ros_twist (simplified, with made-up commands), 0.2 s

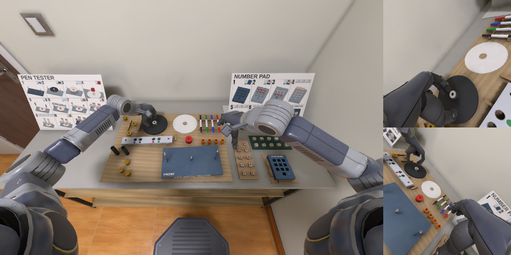R 439 -138 212, 0 0 -100, 94 34 0, 96, tips 15 -12 123, 21 106 124, 4 106 125, -13 107 122, -28 104 102. L 621 222 82, -1 0 -100, -94 34 1, 40, tips 15 -20 124, 24 -74 125, 6 -75 125, -10 -41 65, -21 -39 59. Base. Head 0 52. Camera 110 0 674, 62 0 -79, 0 -100 0

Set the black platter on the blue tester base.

right_twist: {linear: {x: 0.000, y: 0.000, z: 0.000}, angular: {x: 0.00, y: 0.00, z: 0.00}}
right_gripper: {position: 0.096}
right_thumb: {thumb_x: 0.000, thumb_y: 0.000, thumb_z: 0.000}
right_index: {index_x: 0.000, index_y: 0.000, index_z: 0.000}
right_middle: {middle_x: 0.000, middle_y: 0.000, middle_z: 0.000}
right_ring: {ring_x: 0.000, ring_y: 0.000, ring_z: 0.000}
right_little: {little_x: 0.000, little_y: 0.000, little_z: 0.000}
left_twist: {linear: {x: 0.096, y: -0.020, z: -0.077}, angular: {x: 0.00, y: 0.00, z: 0.00}}
left_gripper: {position: 0.044}
left_thumb: {thumb_x: 0.000, thumb_y: 0.000, thumb_z: 0.000}
left_index: {index_x: 0.000, index_y: 0.000, index_z: 0.000}
left_middle: {middle_x: 0.000, middle_y: 0.000, middle_z: 0.000}
left_ring: {ring_x: 0.000, ring_y: 0.000, ring_z: 0.000}
left_little: {little_x: 0.000, little_y: 0.000, little_z: 0.000}
cmd_vel: {linear: {x: 0.000, y: 0.000}, angular: {z: 0.00}}
head: {pan: 0.00, tilt: 0.00}
